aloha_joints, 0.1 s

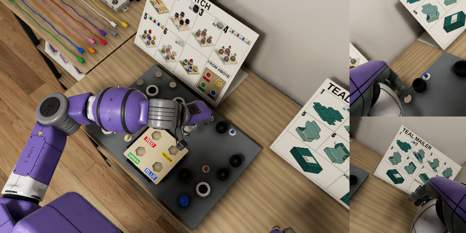R joints 144 52 -72 113 -97 98 -122, 500 -180 268, 0 0 -100, 100 0 0, 96, tips 15 -12 123, 21 106 124, 4 106 125, -13 107 122. L joints 121 43 -73 95 64 -80 45, 625 156 128, 0 0 -100, -99 10 0, 34, tips 15 -13 125, 15 -80 125, 6 -44 75, -9 -41 66. Torso joints 329. Base. Camera 350 -79 987, 26 33 -91, 77 -63 0
[2.116, 0.747, -1.274, 1.665, 1.115, -1.390, 0.788, 0.35, 0.015, -0.013, 0.125, 0.015, -0.080, 0.125, 0.006, -0.044, 0.075, -0.009, -0.041, 0.066, 2.516, 0.914, -1.265, 1.964, -1.695, 1.711, -2.126, 1.00, 0.015, -0.012, 0.123, 0.021, 0.106, 0.124, 0.004, 0.106, 0.125, -0.013, 0.107, 0.122, 0.329, 0.000, 0.000, 0.000]

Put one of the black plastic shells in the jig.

[2.131, 0.706, -1.304, 1.588, 1.118, -1.357, 0.765, 0.36, 0.015, -0.013, 0.125, 0.015, -0.081, 0.125, 0.006, -0.044, 0.075, -0.009, -0.041, 0.066, 2.517, 0.914, -1.265, 1.962, -1.695, 1.711, -2.128, 1.00, 0.015, -0.012, 0.123, 0.021, 0.106, 0.124, 0.004, 0.106, 0.125, -0.013, 0.107, 0.122, 0.329, 0.000, 0.000, 0.000]
